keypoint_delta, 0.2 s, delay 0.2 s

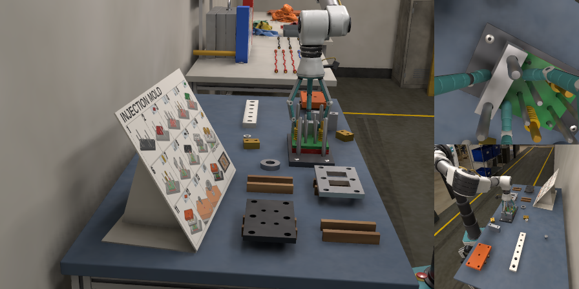R 273 467 1521, 3 100 -1, -15 -1 -99, 46, tips 0 -30 199, 25 15 199, -25 15 199. Base. Camera 532, 0 33 94, 100 -1 0

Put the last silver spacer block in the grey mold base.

R500467499500501496501501505t500501501i501500499m500500500 B500500500
